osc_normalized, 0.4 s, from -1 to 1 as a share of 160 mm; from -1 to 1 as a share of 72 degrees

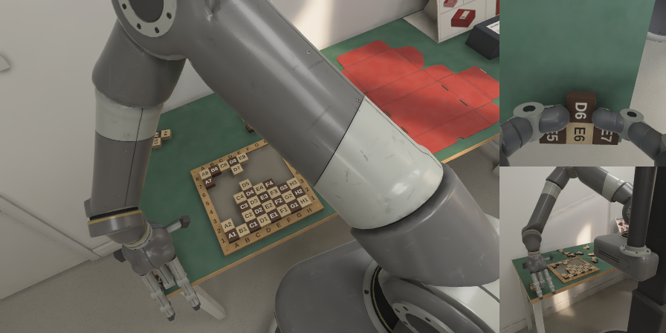R 351 389 30, -3 0 -100, -99 -13 3, 21, tips 0 -25 158, 30 126 156, 0 19 161, -30 116 164. Base. Camera 43 188 775, 55 -9 -83, -33 -94 -12

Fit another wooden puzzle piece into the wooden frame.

[0.130, -0.196, 0.189, 0.001, -0.006, -0.103, 0.91, 0.000, 0.000, 0.000, 0.000, 0.000, 0.000, 0.000, 0.000, 0.000, 0.000, 0.010, -0.013, 0.000, 0.000, 0.000]
